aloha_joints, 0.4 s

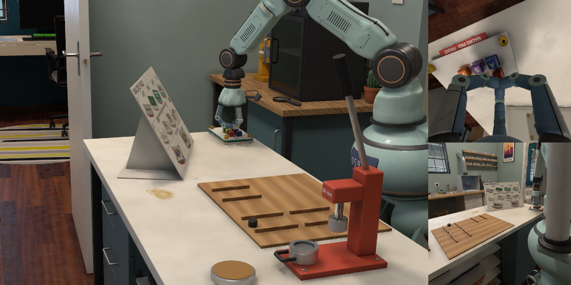R joints 52 47 89 8 41 -99, 322 -451 48, -1 0 -100, 75 66 -1, 0, tips 0 -7 130, 6 3 130, -6 4 130. Torso joints 285. Base. Camera 1094 1587 590, -32 -91 -26, -95 32 2
[0.914, 0.812, 1.545, 0.144, 0.718, -1.736, 0.00, 0.000, -0.007, 0.130, 0.006, 0.003, 0.130, -0.006, 0.004, 0.130, 0.285, 0.000, 0.000, 0.000]

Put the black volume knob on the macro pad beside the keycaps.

[0.795, 0.707, 1.722, 0.143, 0.634, -1.663, 0.23, 0.000, -0.024, 0.133, 0.021, 0.012, 0.133, -0.021, 0.012, 0.133, 0.285, 0.000, 0.000, 0.000]
